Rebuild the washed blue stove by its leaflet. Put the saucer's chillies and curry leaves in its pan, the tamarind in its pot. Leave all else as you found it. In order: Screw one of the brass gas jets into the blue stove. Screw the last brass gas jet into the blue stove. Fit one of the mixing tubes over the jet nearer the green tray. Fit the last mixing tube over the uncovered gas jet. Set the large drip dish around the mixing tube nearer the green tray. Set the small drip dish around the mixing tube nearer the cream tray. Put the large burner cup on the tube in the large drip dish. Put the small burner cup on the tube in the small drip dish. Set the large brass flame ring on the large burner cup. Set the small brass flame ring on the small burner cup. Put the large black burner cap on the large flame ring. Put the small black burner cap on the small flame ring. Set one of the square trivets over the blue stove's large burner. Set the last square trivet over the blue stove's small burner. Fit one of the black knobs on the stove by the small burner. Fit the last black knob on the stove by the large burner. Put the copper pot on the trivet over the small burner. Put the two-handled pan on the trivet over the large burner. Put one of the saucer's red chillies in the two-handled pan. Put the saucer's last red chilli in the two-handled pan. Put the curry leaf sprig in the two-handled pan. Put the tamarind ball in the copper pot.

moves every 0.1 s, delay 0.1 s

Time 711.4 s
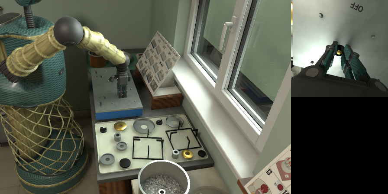C535 R477726582500600500458500591022e429598497

R499500501500490500500
hold
R500500501500500500485
hold
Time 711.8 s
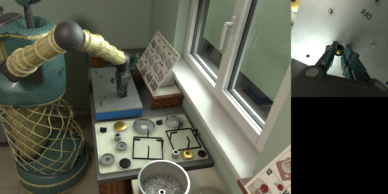C535 R477726582499600500450500587022e430600496

hold
hold
hold
hold
R500499501500515500500e499495505
